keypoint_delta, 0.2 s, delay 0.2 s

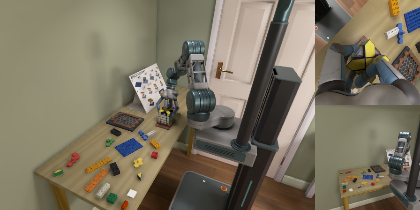R 80 619 1056, -15 91 -38, -91 2 41, 73, tips 0 -47 159, -23 0 98, 0 45 157, -62 0 158. Base. Camera 701, 2 47 88, 100 -4 0

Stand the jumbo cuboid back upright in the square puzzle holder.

R503507506483498499510496487t500505499i500500500m500489498r500500500 B500500500
